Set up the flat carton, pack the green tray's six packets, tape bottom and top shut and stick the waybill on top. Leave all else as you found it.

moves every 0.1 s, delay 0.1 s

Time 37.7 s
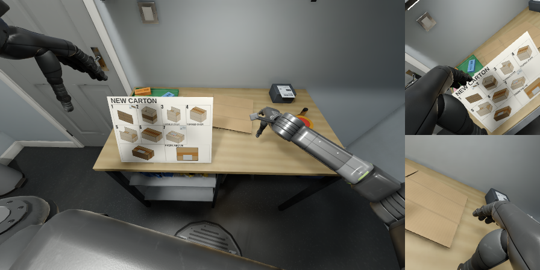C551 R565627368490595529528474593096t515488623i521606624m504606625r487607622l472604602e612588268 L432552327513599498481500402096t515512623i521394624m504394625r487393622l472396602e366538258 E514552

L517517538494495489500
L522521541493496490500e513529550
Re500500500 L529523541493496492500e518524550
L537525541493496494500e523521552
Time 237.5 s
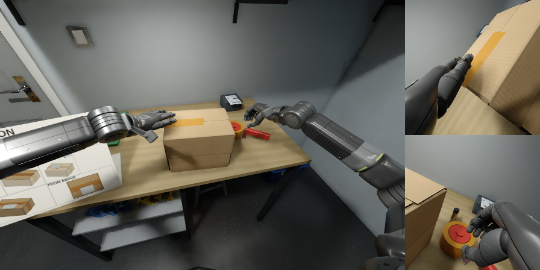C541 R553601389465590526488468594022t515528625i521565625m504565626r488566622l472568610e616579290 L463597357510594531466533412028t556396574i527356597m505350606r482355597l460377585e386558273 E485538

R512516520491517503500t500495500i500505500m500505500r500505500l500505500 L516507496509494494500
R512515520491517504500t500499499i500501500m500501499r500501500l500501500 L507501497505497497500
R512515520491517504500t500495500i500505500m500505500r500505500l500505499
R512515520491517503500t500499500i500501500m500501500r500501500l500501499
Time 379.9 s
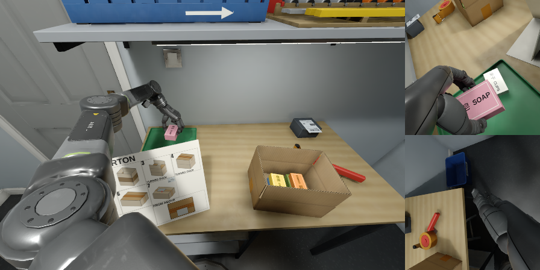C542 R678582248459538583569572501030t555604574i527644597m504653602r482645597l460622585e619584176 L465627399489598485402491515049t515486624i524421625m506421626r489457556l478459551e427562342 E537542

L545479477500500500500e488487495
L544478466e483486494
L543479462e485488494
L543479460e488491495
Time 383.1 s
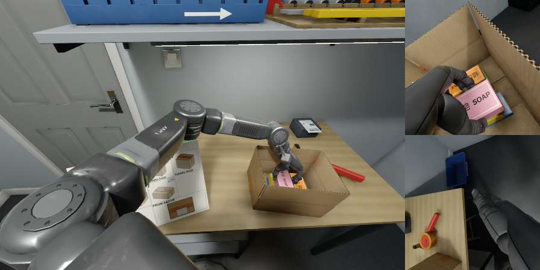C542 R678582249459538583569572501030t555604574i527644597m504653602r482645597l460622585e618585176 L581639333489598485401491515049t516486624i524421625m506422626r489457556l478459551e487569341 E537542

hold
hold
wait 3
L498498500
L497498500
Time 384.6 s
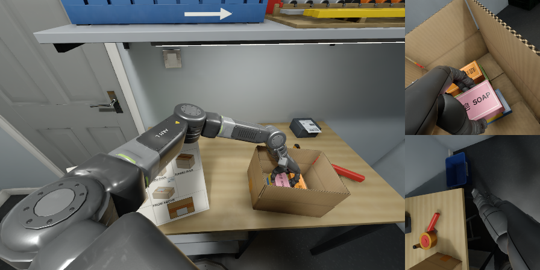C542 R678582249459538583569572501030t555604574i527644597m504653602r482645597l460622585e618585176 L580641333489598485401491515052t516487624i524420626m506421626r489457556l478459551e487570341 E537542

Lt500501500i500498499m500498500
Lt500502500i500497500m500497500
Lt499505500i500496500m500495500r500502504l500500502
Lt499504500r500501503l500501503
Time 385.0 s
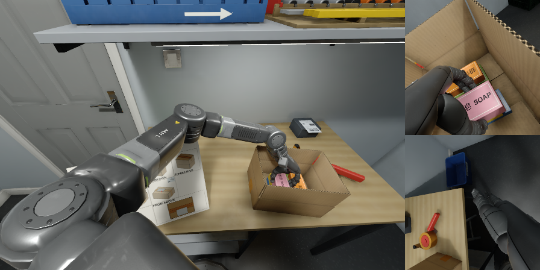C542 R678582249459538583569572501030t555604574i527644597m504653602r482645597l460622585e618585176 L580641333489598485401491515058t516490624i524417626m507417626r490457556l478459551e487570341 E537542

Lr500502507l501502506
Lr500500504
L499492500r500500504l500500503
L499480499r500500502l500500502
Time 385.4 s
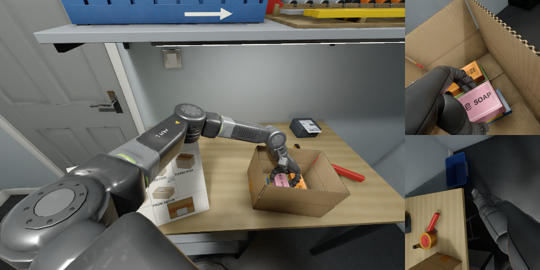C542 R678582249459538583569572501030t555604574i527644597m504653602r482645597l460622585e618585176 L580640333489598485401491515062t515492624i524415626m507414626r490459563l478461557e487570341 E537542

L500465500r500500502e498479505
L499454500500499500500l501501502e497472506
L499446499r500500501l501500501e496469505
L499441499r500501501l501500501e496469503
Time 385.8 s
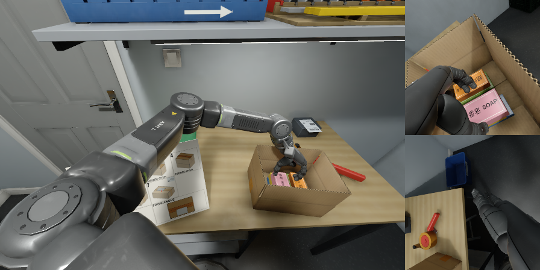C542 R678581248459538583569572501030t555604574i527644597m504653602r482645597l460622585e619584176 L581623333489598485401491514063t515492624i524415626m507414626r490459565l479461559e485559343 E537542

L494443500500502500500e494472503
L487449500500504500500r500501501e489475504
L473464499500509500500e479484506
L457479500500514500500e467494509
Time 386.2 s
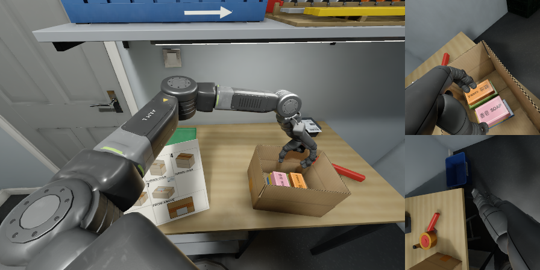C542 R678581249459538583569572501030t555604574i527644597m504653602r482645597l460622585e618584176 L578605333489598486402491517063t515492624i524415626m507414626r490460566l479461559e482551344 E537542

L444491501500518500500e458501510
L439497500500520500500
L437498500500521500500
L438498499500521500500
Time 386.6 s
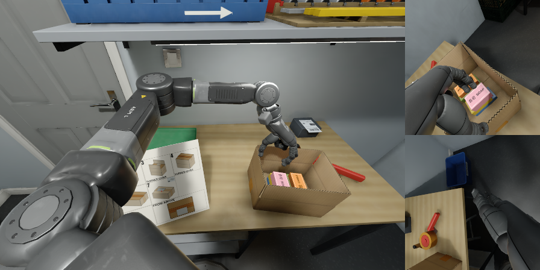C542 R678581249459538583569572501030t555604574i527644597m504653602r482645597l460622585e619584176 L554601333486599490410492543063t515492624i524415626m507414626r490460566l479461559e462551348 E537542

L439498500500521500500
L440499500500520501500e459502498
L443504505500521501500e463503496
L448510511500521500500e471505496
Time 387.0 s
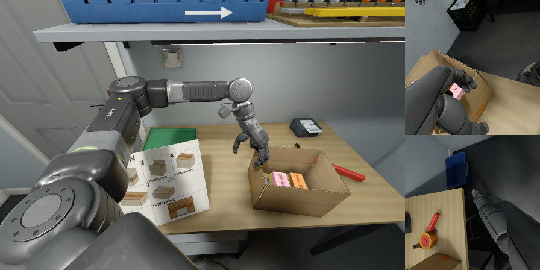C542 R678582248459538583569572501030t555604574i527644597m504653602r482645597l460622585e619585176 L534601334484599495423491563063t515492624i524415626m507414626r490460566l479461559e449552348 E537542

L457519519499521500500e482510497
L466529527499520501500e494512499
L473532534500520500500
L476537538501521500500
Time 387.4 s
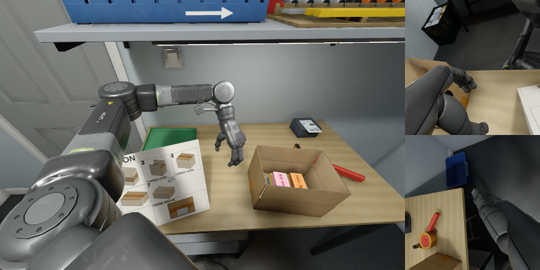C542 R678582248459538583569572501030t555604574i527644597m504653602r482645597l460622585e619584176 L517611344484599499446492584063t515492624i524415626m507414626r490460566l479461559e441556347 E537542

L475535538501521500500
L473531536500521500500
L468525535500521500500i500499500
L463521533501521500500e502504500
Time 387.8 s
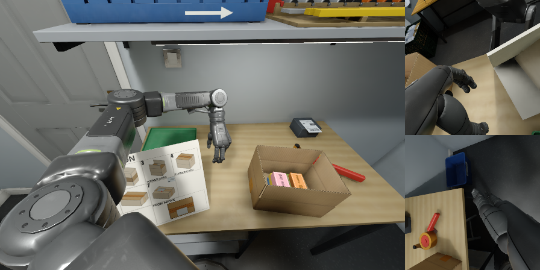C542 R678582248459538583569572501030t555604574i527644597m504653602r482645597l460622585e619584176 L506624359485599503472492596063t515492624i524415626m507414626r490460566l479461559e444562347 E537542

L460516531501521500500e500502500
L459514530501521500500e496501498
L458513530500521499500e497502499
L457513530501521499500e497501500
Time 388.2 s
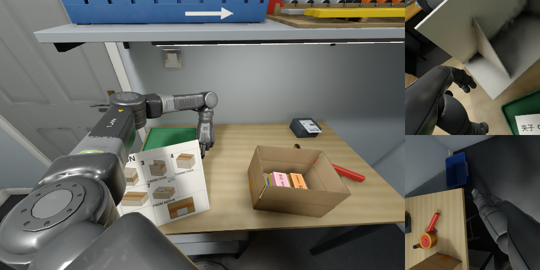C542 R678582248459538583569572501030t555604574i527644597m504653602r482645597l460622585e619585176 L493630369487599508497492600063t515492624i524414626m507414626r490460566l479461559e444563347 E537542

L457513531501521500500
L458512530501520500500
L467510524500516500500
L481505513500509500500
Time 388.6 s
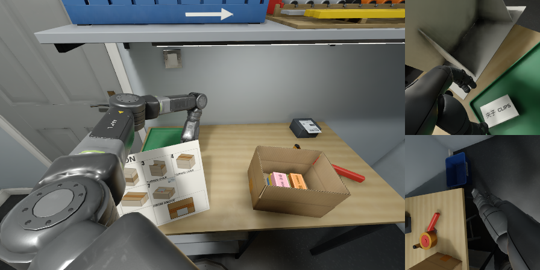C542 R678582248459538583569572501030t555604574i527644597m504653602r482645597l460622585e619585176 L476636382491599511526492596063t515492624i524414626m507414626r490460566l479461559e443564346 E537542

hold
hold
hold
hold
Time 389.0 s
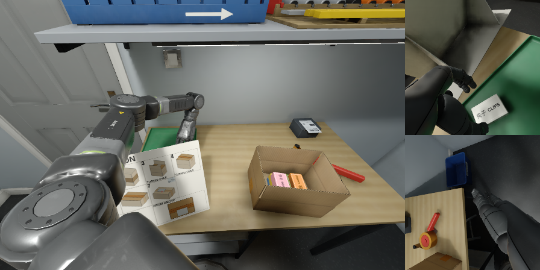C542 R678582248459538583569572501030t555604574i527644597m504653602r482645597l460622585e619585176 L475636383491599511528492596063t515492624i524414626m507414626r490460566l479461559e443565346 E537542

hold
L499500499
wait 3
L499516501
L500532503501499500500
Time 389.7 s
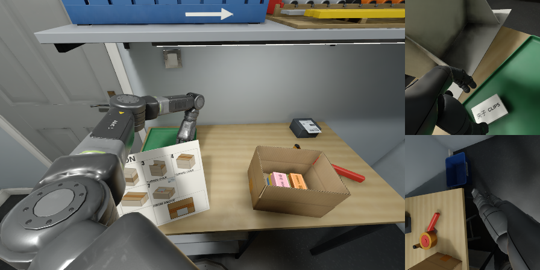C542 R678582248459538583569572501030t555604574i527644597m504653602r482645597l460622585e619585176 L475636383491599512528492596063t515492624i524414626m507414626r490460566l479461559e443565346 E537542

L500540503
L500537503
L499532501500499499500
L499526500
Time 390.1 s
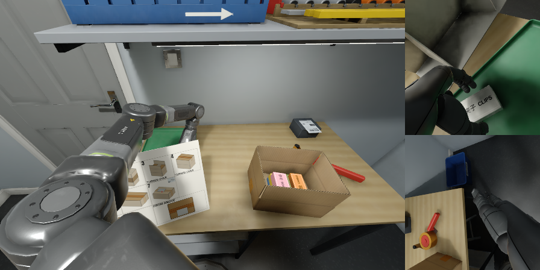C542 R678582248459538583569572501030t555604574i527644597m504653602r482645597l460622585e619585176 L475653385491599512527491596063t515492624i524414626m507414626r490460566l479461559e450574345 E537542

L499515499
L499506499
Le501497502
Lt500497500i500502500m500503500
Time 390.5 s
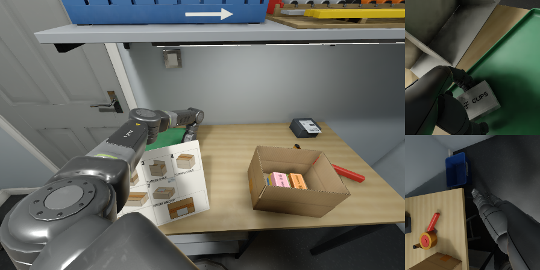C542 R678582248459538583569572501030t555604574i527644597m504653602r482645597l460622585e619585176 L475657385491599512526491596063t515492624i524414626m506415626r490460566l479461559e452576345 E537542

Lt500495500i500504500m500505500
Lt500495500
Lt500495500i500504500m500505500
Lt500496500i500505500m500505500
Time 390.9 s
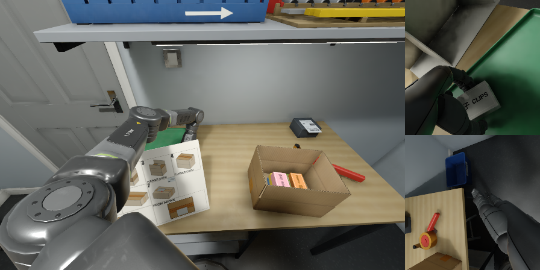C542 R678582248459538583569572501030t555604574i527644597m504653602r482645597l460622585e619584176 L475657385491599512526491596054t515487624i524418626m506419626r490460566l479461559e452575345 E537542

Lt500496500i500505500m500505500
Lt500496500i500505500m500505500
L499499500t500501500i500506500m500500499
Lt500496499i500502499m500502499
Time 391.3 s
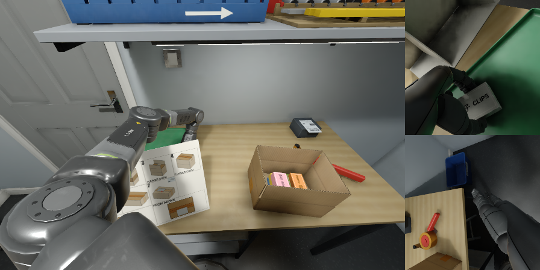C542 R678582248459538583569572501030t555604574i527644597m504653602r482645597l460622585e619584176 L475657385491599512526491596048t515486625i524423626m507423626r490460566l479461559e452575345 E537542

Lt501489499i499504499m500505499r500500498l500500498
Lt501481497i499506498m500508498r500500497
Li499508499l501500497
Lt501482497i499509499m499509498r500500497
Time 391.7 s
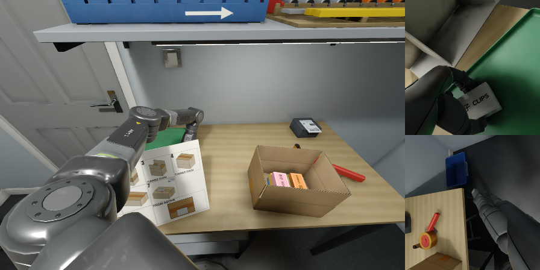C542 R678582248459538583569572501030t555604574i527644597m504653602r482645597l460622585e619584176 L475657385491599512526491596046t515484624i524423625m507424625r490460563l479461557e452575345 E537542

Lr500500497l501499497
hold
Lm500509498r500500497l500500498
Lr500499497l500500498
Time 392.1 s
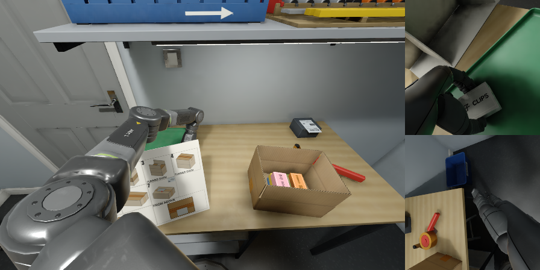C542 R678582248459538583569572501030t555604574i527644597m504653602r482645597l460622585e619584176 L475657385491599512526491596045t515484624i523423625m506424625r490460561l479460555e452575345 E537542

hold
L499489499
L499471499r500499498l500499498
L502457497500498500500
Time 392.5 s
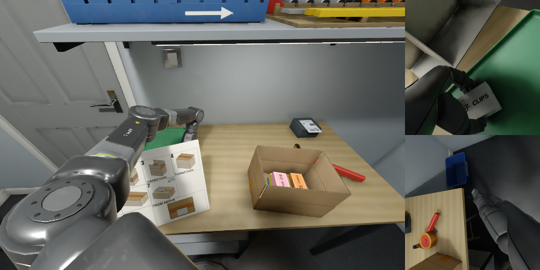C542 R678582248459538583569572501030t555604574i527644597m504653602r482645597l460622585e619584176 L475652384491599512526491596045t515484624i523423625m506424625r490459558l479460552e449572345 E537542

L507455492500494500500
L514460485500489500500r500499499l500499499
L521465479500484500500
L526468475500481500500e489486500
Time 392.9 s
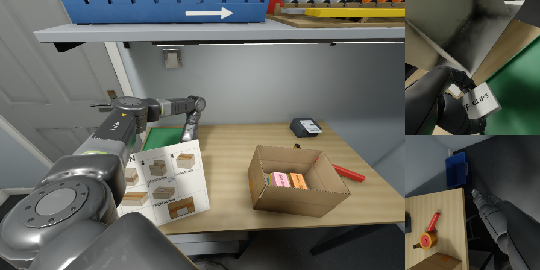C542 R678582248459538583569572501030t555604574i527644597m504653602r482645597l460622585e619584176 L479638381490599511517490598045t515484624i523423625m506424625r490458556l478459551e444567346 E537542

L528469474499479500500e490487499
L528469474499479499500e490488499
L528470473499479499500e492491500
L530471474500479500500
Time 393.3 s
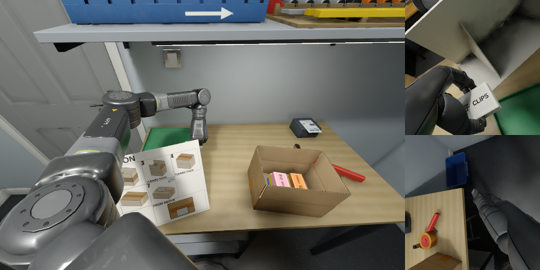C542 R678582248459538583569572501030t555604574i527644597m504653602r482645597l460622585e619585176 L491625369487599507486491599045t515484624i523424625m506424625r490458556l478458551e439561346 E537542

L534471476500479500500
L538473480500479499500
L543475483499479499500
L548476486499478499500e518492504
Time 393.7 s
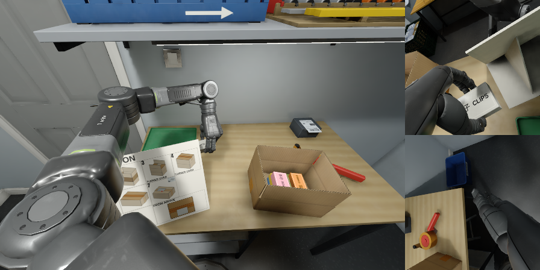C542 R678582248459538583569572501030t555604574i527644597m504653602r482645597l460622585e619584176 L506614361485599504458491590045t515484624i523424625m506424625r490458556l478458551e440558346 E537542

L551478488499479500500e524492504
L553478489500479500500e527489504
L553478489500479499500
L552478489500479499500
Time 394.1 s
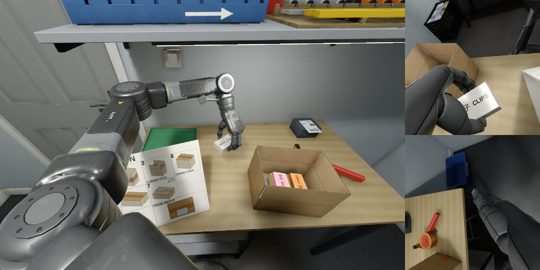C542 R678582248459538583569572501030t555604574i527644597m504653602r482645597l460622585e619584176 L527606356485599498434491575045t515484624i523424625m506424625r490458556l478458551e451554348 E537542

L552478489500479499500
L552478489501479499500
L552478490501479499500e532486499
L552479489500480499500t500483497r499499500e533483496
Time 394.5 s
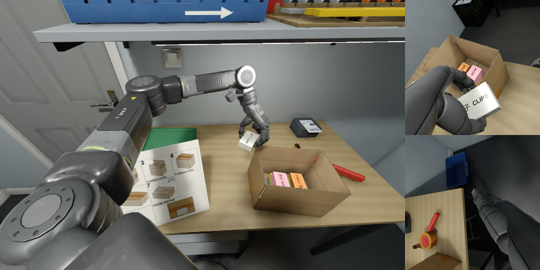C542 R678582248459538583569572501030t555604574i527644597m504653602r482645597l460622585e619585176 L548598352486599495416491553045t515484624i523424625m506424625r490458556l478458551e463551348 E537542

L552482488500481499500
L551490485500483500500
L551495482501485500500
L551504478501487500500
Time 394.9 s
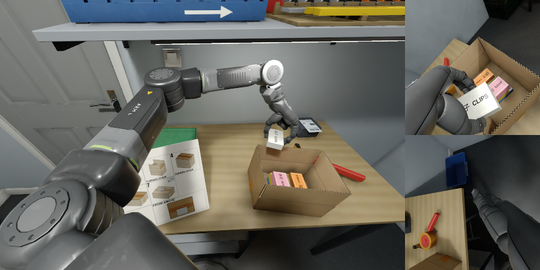C542 R678581248459538583569572501030t555604574i527644597m504653602r482645597l460622585e619584176 L570592346488599491406491532045t515484624i523424625m506424625r489457556l478458551e478546345 E537542

L551512476501490499500e542500485
L551517474500492499500e546505482
L550519473500492499500e547508479
L545522475500493499500e543510477
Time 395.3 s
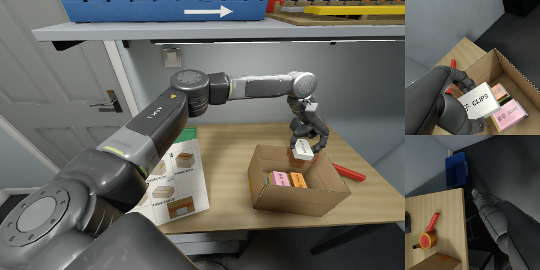C542 R678582248459538583569572501030t555604574i527644597m504653602r482645597l460622585e619585176 L588597338489599490403491521045t515484624i523424625m506424625r489457556l478458551e490546341 E537542

L534531481501495499500
L520539489501497500500
L508547496
L500553499
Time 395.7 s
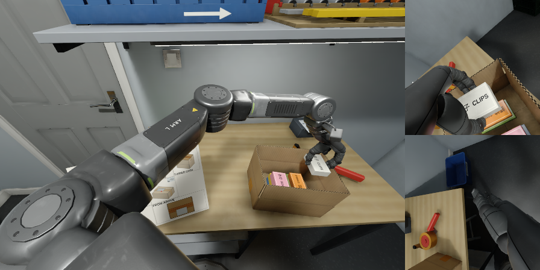C542 R677582249459538583569572501030t555604574i527644597m504653602r482645597l460622585e618585177 L601613331489599489401491514045t515484624i523424625m506424625r489457556l478458551e505555333 E537542

L498554500500500499500e505530493
L498548500e506526492
L499538500
L499529499
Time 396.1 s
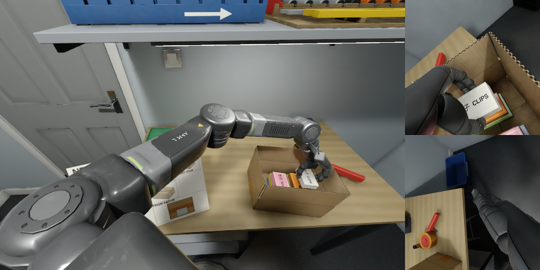C542 R677582249459538583569572501030t555604574i527644597m504653602r482645597l460622585e618585176 L601633331490599489401491514045t514484624i523424625m506424625r489457556l478458551e507566330 E537542

L498523499
L498516501
L498508500
hold
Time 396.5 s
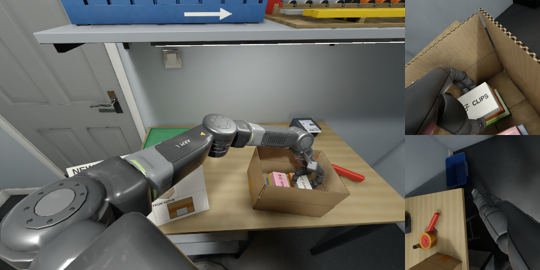C542 R677582249459538583569572501030t555604574i527644597m504653602r482645597l460622585e618585176 L601640331490599489401492514045t514484624i523424625m506424625r489457556l478458551e508571328 E537542

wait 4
L498498500
hold
L498498500
L498498500
hold
Lt502483497m500510497
R497498501500499499500 Lt501487498i500506499m500508498
